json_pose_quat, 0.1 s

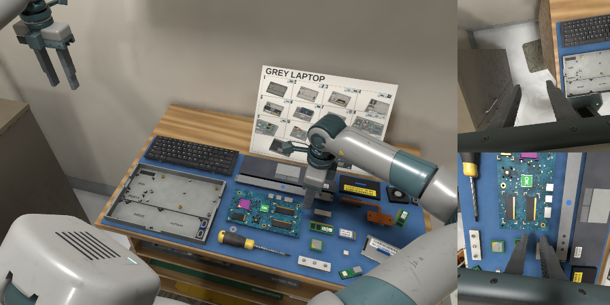R 543 -352 899, -1 1 -100, 96 -28 -1, 24. L 698 338 1155, 0 -1 -100, -19 -98 1, 52. Base. Camera -56 -180 1696, 69 6 -72, 8 -100 0
{"right": {"position": [0.543, -0.352, 0.899], "rotation": [0.005, -0.800, -0.600, -0.001], "gripper": 0.024}, "left": {"position": [0.698, 0.338, 1.155], "rotation": [0.003, 0.996, -0.095, -0.001], "gripper": 0.052}, "base": [0.000, 0.000, 0.000]}

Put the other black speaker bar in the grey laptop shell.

{"right": {"position": [0.563, -0.426, 0.895], "rotation": [0.000, -0.806, -0.591, 0.002]}, "left": {"position": [0.698, 0.338, 1.154]}}
